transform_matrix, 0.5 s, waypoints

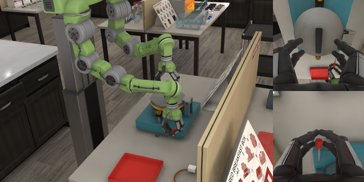R 565 -202 110, 0 1 -100, -100 0 0, 0, tips 18 -5 146, 18 8 146, -18 18 147, -18 -16 146. L 444 37 240, 0 0 -100, 100 0 0, 80, tips 18 48 147, 18 -48 147, -18 -48 147, -18 48 147. Base. Camera 1061 -1465 1092, -42 77 -48, 89 44 -7
right matrix: -0.004 -1.000 0.000 0.565 -1.000 0.004 0.008 -0.202 -0.008 0.000 -1.000 0.110; gripper: 0.000; thumb: 0.018 -0.005 0.146; index: 0.018 0.008 0.146; middle: -0.018 0.018 0.147; ring: -0.018 -0.016 0.146
left matrix: 0.001 1.000 0.001 0.444 1.000 -0.001 0.001 0.037 0.001 0.001 -1.000 0.240; gripper: 0.080; thumb: 0.018 0.048 0.147; index: 0.018 -0.048 0.147; middle: -0.018 -0.048 0.147; ring: -0.018 0.048 0.147
base: 0.000 0.000 0.000

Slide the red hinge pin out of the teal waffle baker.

right matrix: -0.004 -1.000 0.004 0.563 -1.000 0.004 0.001 -0.253 -0.001 -0.004 -1.000 0.024; thumb: 0.018 -0.002 0.144; index: 0.018 0.004 0.144; middle: -0.018 0.012 0.145; ring: -0.018 -0.010 0.145
left matrix: 0.001 1.000 0.001 0.444 1.000 -0.001 0.000 0.038 0.000 0.001 -1.000 0.240
